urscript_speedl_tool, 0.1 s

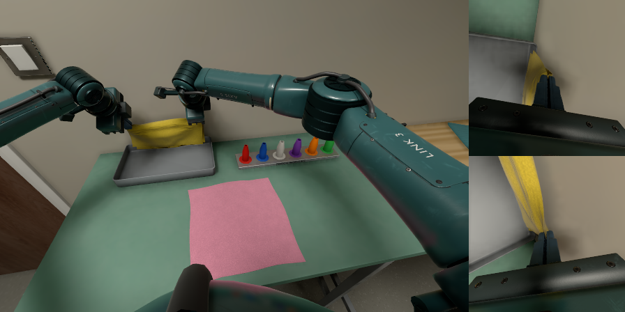R -125 318 554, -12 80 58, -15 -60 79, 2. L -333 315 506, -10 80 59, -13 -60 79, 2. Base. Head -10 41. Camera 448, 0 66 75, 100 0 0

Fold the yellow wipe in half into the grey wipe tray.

speedl(in_tool([-0.003, -0.141, -0.011, 0.04, 0.01, 0.01]), a=5) # right
rq_move(254) # right
speedl(in_tool([-0.002, -0.141, -0.009, 0.08, -0.02, -0.01]), a=5) # left
rq_move(246) # left
set_base([0.000, 0.000, 0.00])
set_head([0.00, 0.00])
